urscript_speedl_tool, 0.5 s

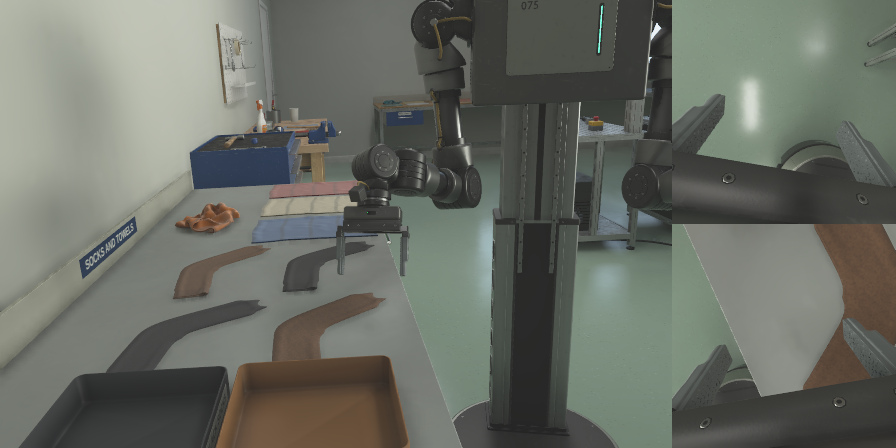R 49 382 1020, -9 91 -41, -98 0 19, 110. L 795 382 868, -9 90 -42, -98 0 20, 110. Base. Camera 1321, -1 27 96, 100 5 0

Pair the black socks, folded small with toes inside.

speedl(in_tool([0.000, 0.001, -0.001, -0.01, 0.00, 0.02]), a=5) # right
rq_move(0) # right
speedl(in_tool([0.000, 0.001, 0.001, 0.00, 0.00, 0.00]), a=5) # left
rq_move(0) # left
set_base([0.095, -0.012, -0.526])
